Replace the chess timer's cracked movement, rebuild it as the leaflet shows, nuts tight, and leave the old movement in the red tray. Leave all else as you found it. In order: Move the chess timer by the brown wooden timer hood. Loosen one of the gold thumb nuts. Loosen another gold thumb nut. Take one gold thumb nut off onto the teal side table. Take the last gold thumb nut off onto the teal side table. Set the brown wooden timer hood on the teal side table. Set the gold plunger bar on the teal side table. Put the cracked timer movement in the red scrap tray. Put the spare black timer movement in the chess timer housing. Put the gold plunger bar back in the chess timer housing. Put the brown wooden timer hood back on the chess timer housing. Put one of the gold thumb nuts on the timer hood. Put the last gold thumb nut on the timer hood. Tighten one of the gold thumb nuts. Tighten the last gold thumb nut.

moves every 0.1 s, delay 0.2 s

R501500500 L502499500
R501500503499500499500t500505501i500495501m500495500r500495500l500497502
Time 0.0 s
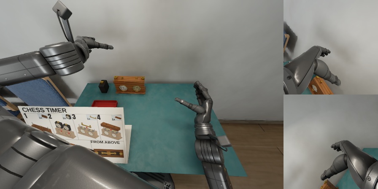C550 R544576317441483579580475554096t515488623i521606624m504606625r487607622l472604602e569631201 L450542361551534579583505444096t515512623i521394624m504394625r487393622l472396602e373540288

R502501506497499498500
R502502512493499496500t500504501i500495501m500495500r500495500l500497502 L501500501
R503503518490498493500t500505500i500495500m500495500r500495500l500496502
R503504523487498491500t500503500i500497500m501500500l500496502
R504505525485498491500t500515502i500494501m500497500r500497500
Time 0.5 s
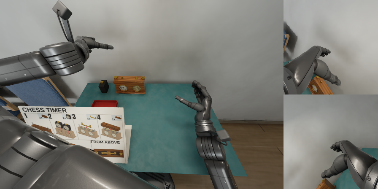C550 R544577321440490579579475556092t515493624i521600626m504601625r488601622l472601604e575629205 L450542361551534579583505444096t515512623i521394624m504394625r487393622l472396602e373539288

R503505526485498490500t500501500i500499500m500497500l500501500
R503505526485498489500t500513501i500494501m500496500l501500500e535470540
R503505526485497490500t501524499i500487501m500493500e530468539
R503504525485497490500t500495499i500503499m499500500l500499500e523469538
R503504525485498490500m500502500e516470537
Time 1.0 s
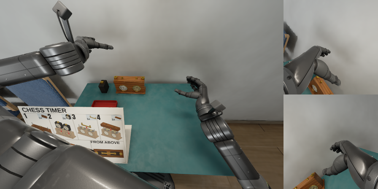C550 R545581334438522575572477566073t515506626i521592626m504596625r488597622l472598606e596617224 L450542361551534579583505444096t515512623i521394624m504394625r487393622l472396602e373540288

R502504526485498490500
R502504527485497489500
R502505526485497489500
R502505526485498490500t500499500
R502505526485498490500
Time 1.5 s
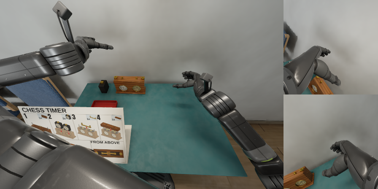C550 R546585348442552562565484575083t515498624i521596625m504596625r488597622l473594607e604601244 L450542361551534579583505444096t515512623i521394624m504394625r487393622l472396602e373540287

R502505526485498490500
R502504526485498490500
R501504525486498490500e487471532
R501504524487498490500
R501503519489498492500
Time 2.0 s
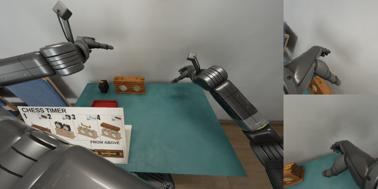C550 R546589361451577542559494580084t515497624i521597625m504596625r488597622l473594607e600588261 L450542361551534579583505444096t515512623i521394624m504394625r487393622l472396602e373540287

R501502513492499495500
R501501507496500497500
hold
hold
hold
